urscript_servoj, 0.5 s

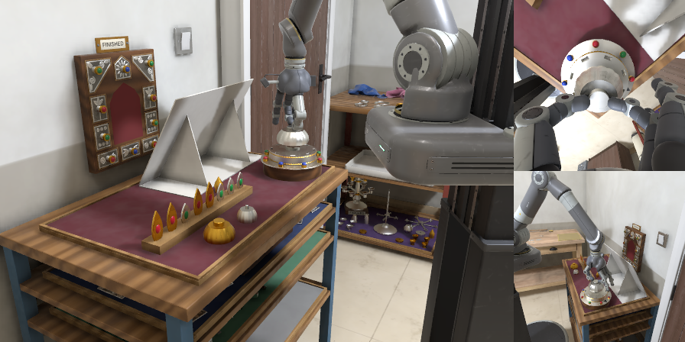R joints 56 30 -8 110 -5 45 -2, 294 -459 157, 0 -2 -100, 22 -98 2, 27, tips 0 -27 159, 30 95 176, 0 23 161, -30 95 176. Torso joints 863. Base. Camera 380 871 486, 2 -94 -34, -100 -2 0
servoj([0.9727, 0.5319, -0.1480, 1.9274, -0.0933, 0.7769, -0.0374])
rq_move(210)
set_thumb([0.000, -0.027, 0.159])
set_index([0.030, 0.095, 0.176])
set_middle([0.000, 0.023, 0.161])
set_ring([-0.030, 0.095, 0.176])
set_torso([0.863])
set_base([0.000, 0.000, 0.0000])

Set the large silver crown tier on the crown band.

servoj([0.9749, 0.5645, -0.1423, 1.9373, -0.0709, 0.7272, -0.0277])
rq_move(235)
set_thumb([0.000, -0.011, 0.150])
set_index([0.030, 0.096, 0.176])
set_middle([0.000, -0.002, 0.147])
set_base([0.000, 0.000, 0.0004])
